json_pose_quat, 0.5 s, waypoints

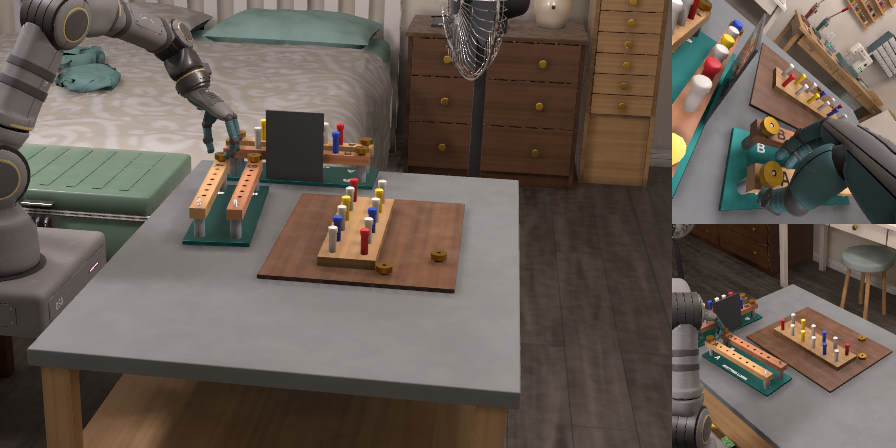R 347 337 84, 0 0 -100, 88 -48 0, 34, tips 12 16 104, 18 63 105, 3 62 105. Base. Camera 834 -1588 662, -13 93 -34, 99 15 2
{"arm": {"position": [0.347, 0.337, 0.084], "rotation": [0.001, -0.860, -0.510, -0.002], "gripper": 0.034, "thumb": [0.012, 0.016, 0.104], "index": [0.018, 0.063, 0.105], "middle": [0.003, 0.062, 0.105]}, "base": [0.000, 0.000, 0.000]}

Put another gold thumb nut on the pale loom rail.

{"arm": {"position": [0.510, 0.230, 0.102], "rotation": [-0.031, -0.811, -0.583, -0.023], "index": [0.017, 0.063, 0.105], "middle": [0.003, 0.063, 0.105]}}
